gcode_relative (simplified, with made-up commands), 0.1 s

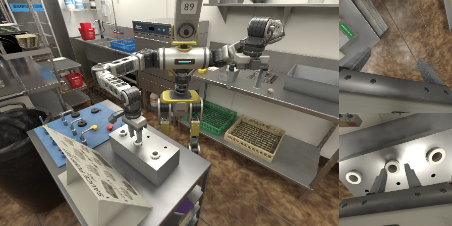R 497 -255 150, -2 -3 -100, -70 -71 3, 42. L 452 199 372, 0 0 -100, 0 100 0, 110. Base. Camera 1055 -130 646, -83 4 -55, 5 100 0

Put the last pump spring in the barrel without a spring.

T1 G91 G1 X-11.9 Y-17.6 Z2.3 A-0.5 B-0.8 C0.0 S42.0
